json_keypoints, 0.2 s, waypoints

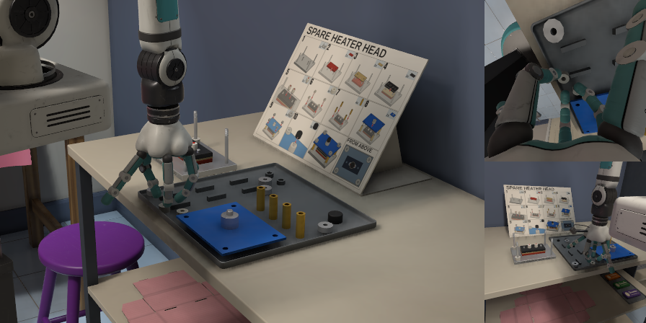R 354 20 38, 0 0 -100, 10 -99 0, 32, tips 0 -24 147, 113 -37 129, 14 19 147, -14 20 146, -113 -37 129. Base. Camera -484 -1125 645, 63 69 -36, 74 -67 1
{"arm": {"points": [353.7, 19.7, 157.5, 351.2, 45.7, 37.5, 356.6, -6.3, 37.5], "thumb": [0.0, -24.1, 146.6], "index": [112.9, -36.7, 129.1], "middle": [14.1, 19.4, 146.6], "ring": [-14.4, 19.6, 146.5], "little": [-112.6, -36.5, 129.5]}, "base": [0.0, 0.0, 0.000]}

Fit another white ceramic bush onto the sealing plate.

{"arm": {"points": [353.7, 20.0, 149.8, 351.4, 45.8, 29.8, 356.9, -6.1, 29.9], "thumb": [0.0, -24.4, 147.0], "index": [112.3, -36.9, 129.1], "middle": [13.9, 19.2, 146.6], "ring": [-14.9, 20.0, 146.8], "little": [-112.1, -36.5, 129.8]}, "base": [0.1, 0.1, 0.000]}
